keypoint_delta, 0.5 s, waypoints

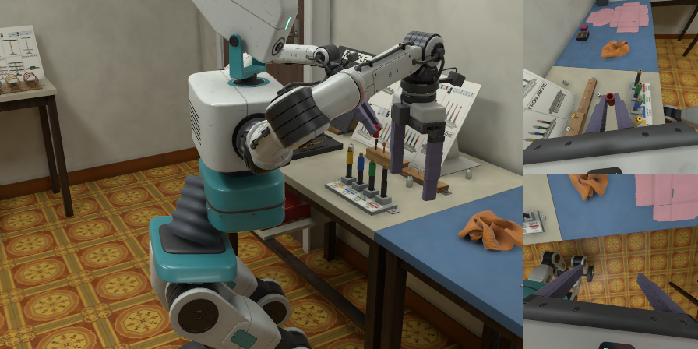R 288 475 1092, 0 100 0, 25 0 -97, 128. L 311 545 1629, 49 71 -50, -71 0 -70, 18. Base. Camera 718, -1 39 92, 100 2 0

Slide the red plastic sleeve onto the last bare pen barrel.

R500500500500500500500501500 L530512385472498489453498455 B500500500
